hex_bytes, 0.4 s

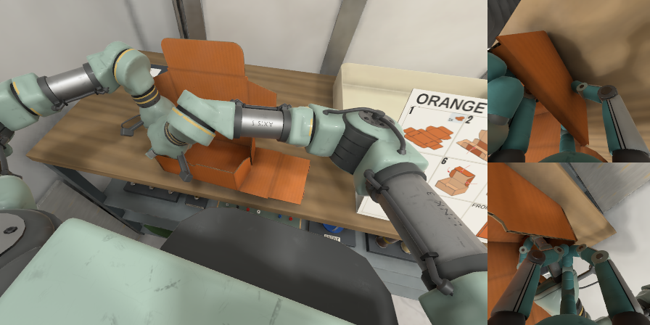R -214 428 343, -58 74 35, -80 -59 -10, 0, tips 0 -8 147, 5 4 146, -8 2 147. L -193 493 409, 23 97 -8, -93 24 28, 7, tips 0 12 145, 8 -8 141, -5 -8 142. Base. Head 19 55. Camera 1363, 0 83 56, 100 0 0

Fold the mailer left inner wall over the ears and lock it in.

7C487E76D800800800FFF800800800800800800800800800800800800800800800FFF8008398368377EF8157F17BB81C800800800800800
